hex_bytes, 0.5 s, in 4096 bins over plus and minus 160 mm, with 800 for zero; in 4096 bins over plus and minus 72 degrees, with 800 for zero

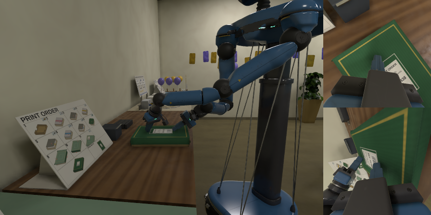R 65 330 1019, -82 57 6, 57 82 -4, 0. L -94 327 1015, -36 84 41, 76 1 65, 0. Base. Camera 395, -1 19 98, 100 4 0

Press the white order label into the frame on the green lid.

8017B3866800800800FFF800800800800800800FFF8047FF800
